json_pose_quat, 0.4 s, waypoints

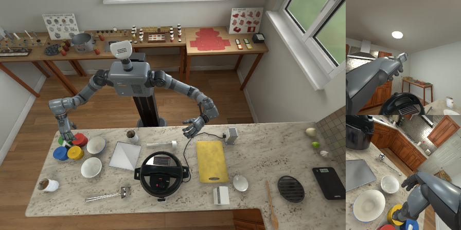R 486 -343 291, 3 0 -100, 97 24 3, 71, tips 17 3 124, 28 91 125, 6 90 124, -17 91 121. L 505 401 441, 31 -86 -41, -75 5 -66, 0, tips 67 -95 80, 27 -81 105, 6 -85 111, -16 -79 106. Base. Camera 899 373 1272, -51 -4 -86, -4 100 -1
{"right": {"position": [0.486, -0.343, 0.291], "rotation": [0.011, 0.617, 0.787, 0.008], "gripper": 0.071, "thumb": [0.017, 0.003, 0.124], "index": [0.028, 0.091, 0.125], "middle": [0.006, 0.090, 0.124], "ring": [-0.017, 0.091, 0.121]}, "left": {"position": [0.505, 0.401, 0.441], "rotation": [0.109, 0.441, -0.715, 0.531], "gripper": 0.000, "thumb": [0.067, -0.095, 0.080], "index": [0.027, -0.081, 0.105], "middle": [0.006, -0.085, 0.111], "ring": [-0.016, -0.079, 0.106]}, "base": [0.000, 0.000, 0.000]}

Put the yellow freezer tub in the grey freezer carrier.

{"right": {"position": [0.487, -0.344, 0.290], "rotation": [0.008, 0.617, 0.787, 0.009], "gripper": 0.072, "thumb": [0.017, 0.002, 0.124], "middle": [0.006, 0.091, 0.124], "ring": [-0.017, 0.092, 0.121]}, "left": {"position": [0.506, 0.400, 0.441], "index": [0.027, -0.081, 0.104], "middle": [0.006, -0.085, 0.110], "ring": [-0.016, -0.078, 0.106]}}
